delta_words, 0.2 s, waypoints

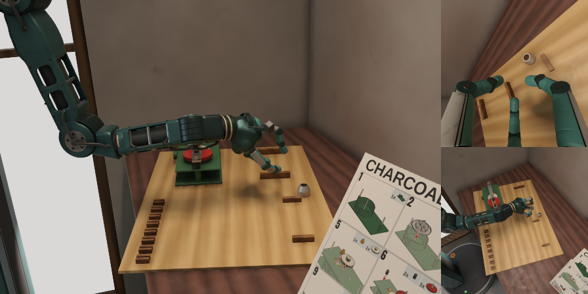R 114 463 1075, 66 71 24, -65 70 -29, 45, tips 0 -31 152, 27 15 152, -27 16 152. Base. Camera 562, -2 37 93, 100 5 0

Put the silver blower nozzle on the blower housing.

R right 28 down 13 near 11 tipaway 3 cw 2 tipright 6i500500500m500500500
